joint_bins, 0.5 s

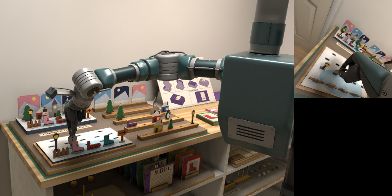R joints 86 3 -95 78 -129 92 -78, 604 108 892, 0 -1 -100, 90 -43 1, 0, tips 15 40 123, 17 54 125, 7 45 62, -10 43 56, -22 42 51. Torso joints 644. Base. Camera -88 752 1280, 51 -82 -27, -84 -54 6

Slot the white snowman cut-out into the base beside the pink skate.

125 126 122 130 121 127 136 0 128 128 128 128 128 128 128 128 128 128 128 128 128 128 128 128 128 128 128
